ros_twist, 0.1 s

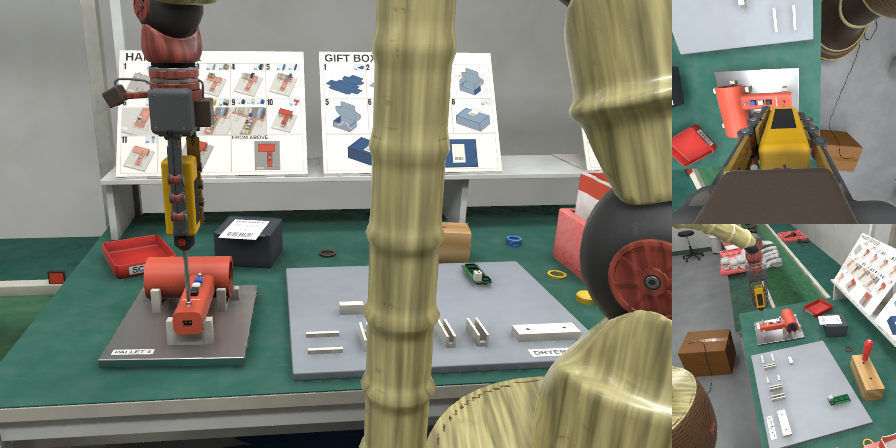R 390 504 218, 0 0 -100, -99 -17 0, 41. Base. Camera -377 196 475, 94 11 -32, 12 -99 1

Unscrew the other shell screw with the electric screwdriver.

twist: {linear: {x: 0.000, y: 0.000, z: 0.000}, angular: {x: 0.00, y: 0.00, z: 0.00}}
gripper: {position: 0.032}
cmd_vel: {linear: {x: 0.000, y: 0.000}, angular: {z: 0.00}}
